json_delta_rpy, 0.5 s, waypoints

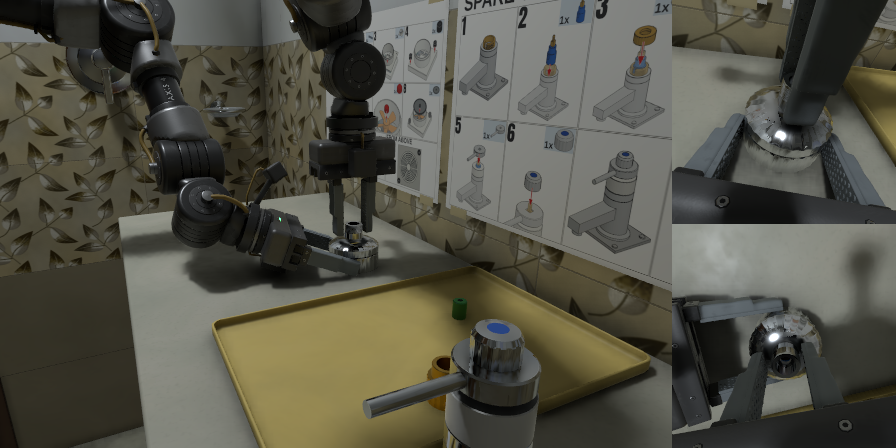R 615 -109 61, 0 -1 -100, 96 -29 0, 33. L 604 -104 14, 83 -41 -37, -44 -90 0, 71. Camera 210 -609 264, 57 76 -30, 80 -60 -1

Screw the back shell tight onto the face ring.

{"right": {"position": {"x": 1.2, "y": -0.8, "z": -1.8}, "rotation": {"roll": -0.1, "pitch": 0.4, "yaw": 32.9}}, "left": {"position": {"x": 0.0, "y": -0.4, "z": -6.0}, "rotation": {"roll": 0.2, "pitch": 0.7, "yaw": -0.2}, "grip": 0.56}}
